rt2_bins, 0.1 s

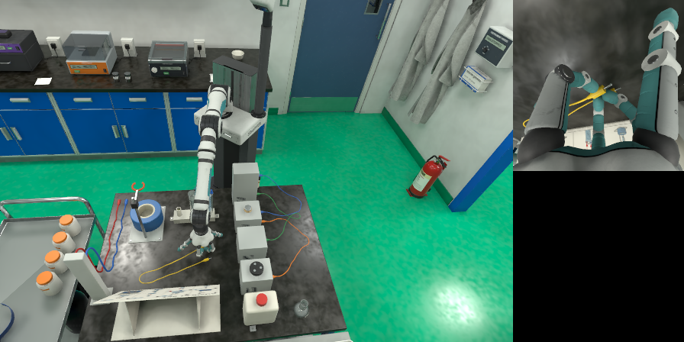R 676 359 41, 0 0 -100, 54 84 0, 12, tips 0 -14 132, 102 -33 138, 8 11 132, -8 11 132, -103 -33 138. Base. Camera 1228 887 1330, -63 -33 -71, -53 85 8

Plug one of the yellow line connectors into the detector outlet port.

0 128 128 140 128 128 128 255 128 130 126 127 128 128 126 126 126 130 126 126 128 128 128 128 128 128
